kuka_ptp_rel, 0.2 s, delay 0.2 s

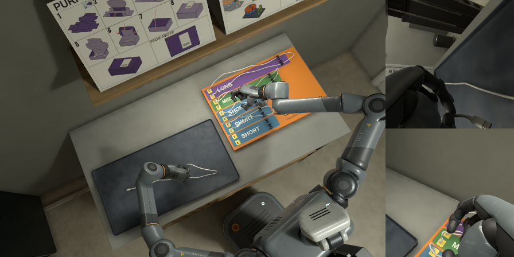R joints 93 91 -108 119 79 -19 64, 595 -217 180, -1 49 -87, 100 3 0, 13, tips 17 26 107, 26 67 109, 6 44 75, -13 40 67. L joints 67 62 -90 72 -34 76 11, 542 160 69, 26 -54 -80, 92 38 4, 0, tips 18 -38 108, 24 -50 109, 6 -45 63, -14 -43 56. Torso joints 653. Base. Camera 286 218 1508, 25 -14 -96, -63 -77 -5

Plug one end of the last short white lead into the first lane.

R: PTP_REL {A1 0.10, A2 0.13, A3 0.03, A4 0.05, A5 0.35, A6 -0.09, A7 -0.31}
R: GRIP(13.1)
L: PTP_REL {A1 1.60, A2 -3.61, A3 -1.57, A4 -4.63, A5 -1.81, A6 0.26, A7 2.18}
